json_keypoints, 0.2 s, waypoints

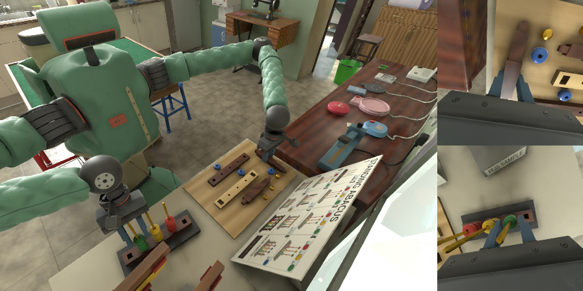R 564 -296 103, 35 -12 -93, -32 -95 0, 34. L 701 244 24, 0 0 -100, -25 -97 0, 27. Camera 876 -355 675, -41 58 -70, 81 58 0
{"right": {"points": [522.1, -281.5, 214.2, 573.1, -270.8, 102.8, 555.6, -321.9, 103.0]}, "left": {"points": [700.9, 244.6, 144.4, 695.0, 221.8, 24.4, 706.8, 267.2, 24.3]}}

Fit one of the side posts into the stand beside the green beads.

{"right": {"points": [522.2, -281.3, 216.9, 573.2, -270.7, 105.5, 555.8, -321.8, 105.7]}, "left": {"points": [701.4, 244.1, 154.6, 698.6, 233.7, 34.6, 703.9, 254.0, 34.6]}}
